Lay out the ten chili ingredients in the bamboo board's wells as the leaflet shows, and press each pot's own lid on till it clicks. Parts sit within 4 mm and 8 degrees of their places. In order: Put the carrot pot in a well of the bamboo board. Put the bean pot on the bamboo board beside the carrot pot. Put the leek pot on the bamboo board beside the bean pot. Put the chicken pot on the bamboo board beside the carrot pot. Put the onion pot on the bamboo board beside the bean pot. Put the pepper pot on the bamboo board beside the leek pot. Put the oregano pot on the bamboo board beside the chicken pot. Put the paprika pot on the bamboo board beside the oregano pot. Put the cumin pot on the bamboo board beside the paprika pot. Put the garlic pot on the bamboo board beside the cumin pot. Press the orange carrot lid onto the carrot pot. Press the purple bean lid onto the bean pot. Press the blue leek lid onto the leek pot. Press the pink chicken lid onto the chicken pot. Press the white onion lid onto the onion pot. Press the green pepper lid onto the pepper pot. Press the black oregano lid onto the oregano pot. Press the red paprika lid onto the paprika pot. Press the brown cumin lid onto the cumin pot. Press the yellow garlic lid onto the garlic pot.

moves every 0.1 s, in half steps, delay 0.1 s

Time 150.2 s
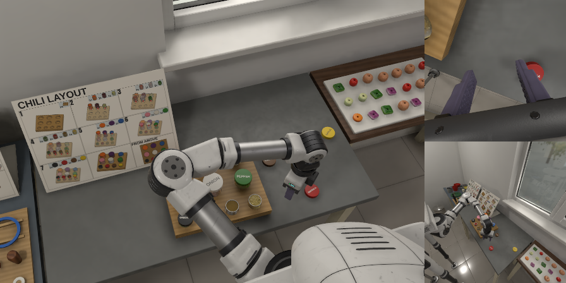C557 R570776388500600500554500584054e485703361

R566538519
R538532512
R515520506
hold
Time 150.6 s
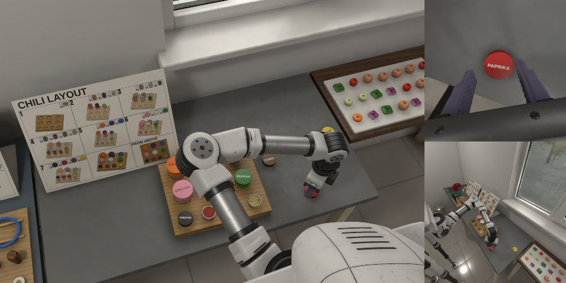C557 R584784392500600500554500584054e498706373

R500500500502500501500
hold
hold
R498512499
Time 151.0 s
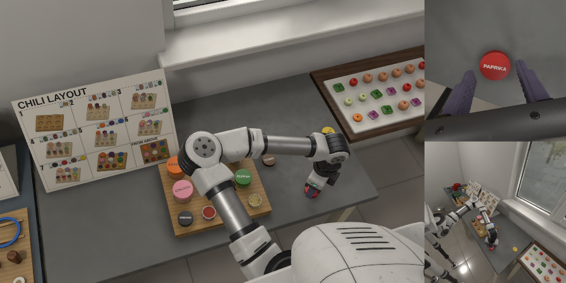C557 R585785392500600501554500584054e499707373

R500522500
R500524500
R500518500
R500512500
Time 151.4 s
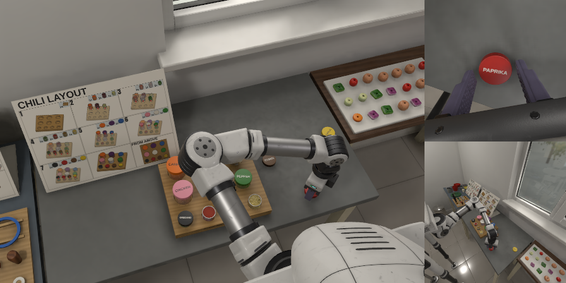C557 R585788392500600501554500584054e499708374

hold
R500502500
R500500500500500500478
hold
hold
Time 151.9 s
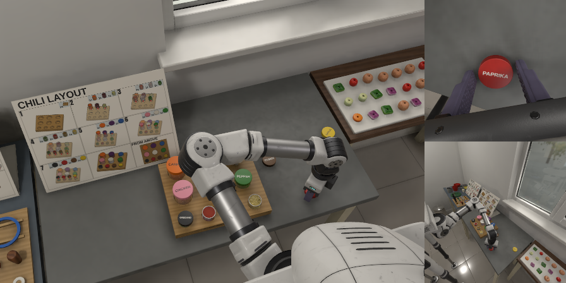C557 R585790392500600501554500584054e499709374

hold
hold
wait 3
R491486496
R477470492
